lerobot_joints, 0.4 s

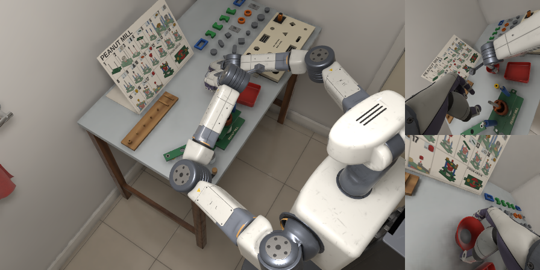R joints 81 31 -105 58 58 -47 65, 745 -288 42, 0 0 -100, 95 -32 0, 79, tips 15 0 125, 24 95 125, 7 93 126, -10 43 56, -22 42 51. L joints 72 -1 -61 85 37 -93 49, 578 -126 249, 0 0 -100, -95 32 0, 16, tips 15 -25 125, 15 -69 126, 6 -43 74, -10 -40 66, -21 -39 59. Torso joints 743. Base. Camera 45 480 1268, 38 -36 -85, -71 -70 -2
{"right_j1.pos": 80.6, "right_j2.pos": 31.5, "right_j3.pos": -104.7, "right_j4.pos": 57.8, "right_j5.pos": 58.0, "right_j6.pos": -47.1, "right_j7.pos": 64.8, "right_grip.pos": 82, "right_thumb_x.pos": 14.6, "right_thumb_y.pos": 0.5, "right_thumb_z.pos": 124.7, "right_index_x.pos": 24.0, "right_index_y.pos": 95.4, "right_index_z.pos": 125.2, "right_middle_x.pos": 6.5, "right_middle_y.pos": 93.0, "right_middle_z.pos": 125.5, "right_ring_x.pos": -10.1, "right_ring_y.pos": 43.3, "right_ring_z.pos": 55.7, "right_little_x.pos": -22.0, "right_little_y.pos": 41.6, "right_little_z.pos": 51.0, "left_j1.pos": 72.5, "left_j2.pos": -1.3, "left_j3.pos": -61.0, "left_j4.pos": 84.8, "left_j5.pos": 36.9, "left_j6.pos": -93.4, "left_j7.pos": 49.2, "left_grip.pos": 17, "left_thumb_x.pos": 15.4, "left_thumb_y.pos": -25.0, "left_thumb_z.pos": 124.6, "left_index_x.pos": 15.1, "left_index_y.pos": -68.8, "left_index_z.pos": 125.5, "left_middle_x.pos": 6.5, "left_middle_y.pos": -43.4, "left_middle_z.pos": 74.0, "left_ring_x.pos": -9.5, "left_ring_y.pos": -40.2, "left_ring_z.pos": 66.1, "left_little_x.pos": -21.4, "left_little_y.pos": -38.5, "left_little_z.pos": 59.3, "t1.pos": 742.8, "forward.pos": 0.0, "left.pos": 0.0, "turn_left.pos": 0.0}

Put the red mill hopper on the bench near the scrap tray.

{"right_j1.pos": 80.7, "right_j2.pos": 31.6, "right_j3.pos": -104.8, "right_j4.pos": 58.1, "right_j5.pos": 57.9, "right_j6.pos": -47.1, "right_j7.pos": 65.0, "right_grip.pos": 67, "right_thumb_x.pos": 15.4, "right_thumb_y.pos": 13.4, "right_thumb_z.pos": 125.7, "right_index_x.pos": 23.8, "right_index_y.pos": 86.7, "right_index_z.pos": 126.2, "right_middle_x.pos": 6.5, "right_middle_y.pos": 89.6, "right_middle_z.pos": 125.5, "right_ring_x.pos": -10.3, "right_ring_y.pos": 43.6, "right_ring_z.pos": 55.5, "right_little_x.pos": -21.3, "right_little_y.pos": 40.8, "right_little_z.pos": 51.8, "left_j1.pos": 72.7, "left_j2.pos": -1.7, "left_j3.pos": -66.5, "left_j4.pos": 85.5, "left_j5.pos": 37.6, "left_j6.pos": -91.1, "left_j7.pos": 54.9, "left_grip.pos": 16, "left_thumb_x.pos": 15.3, "left_thumb_y.pos": -24.9, "left_thumb_z.pos": 124.6, "left_index_x.pos": 15.1, "left_index_y.pos": -68.5, "left_index_z.pos": 125.5, "left_middle_x.pos": 6.4, "left_middle_y.pos": -43.6, "left_middle_z.pos": 74.0, "left_ring_x.pos": -9.6, "left_ring_y.pos": -41.0, "left_ring_z.pos": 65.4, "left_little_x.pos": -21.3, "left_little_y.pos": -38.6, "left_little_z.pos": 59.4, "t1.pos": 742.2, "forward.pos": -0.2, "left.pos": 0.0, "turn_left.pos": 0.0}
